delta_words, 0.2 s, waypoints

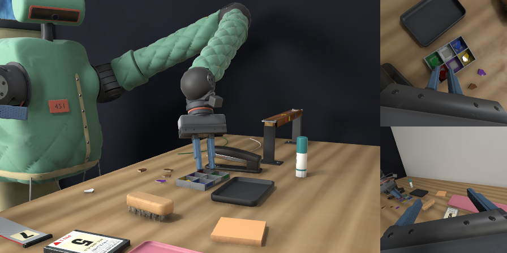R -274 58 571, 100 9 -2, 0 -17 -98, 110. L 36 227 920, 8 91 -40, -98 0 -19, 20. Camera 258, 0 14 99, 100 1 0

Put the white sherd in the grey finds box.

R right 1 tipaway 0 L left 9 up 16 near 3 tipaway 0
